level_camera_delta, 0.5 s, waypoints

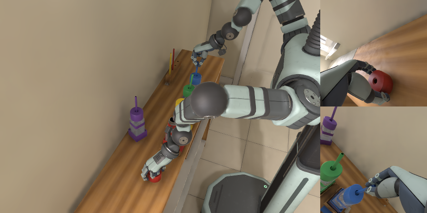R 183 652 984, -5 100 -2, -93 -4 38, 0, tips 13 33 106, 20 44 106, 5 48 106, -8 35 51. L -4 849 550, -1 100 0, 88 1 48, 57, tips 13 -4 105, 19 -74 106, 5 -73 105, -8 -34 56. Base. Camera 875, 1 68 73, 100 -2 0

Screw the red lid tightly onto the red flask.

R500502500500500500517t500491499i500511500m500510499r500500502 L500500500500500500492t500499500i501507500m500505500r500500500 B500500500
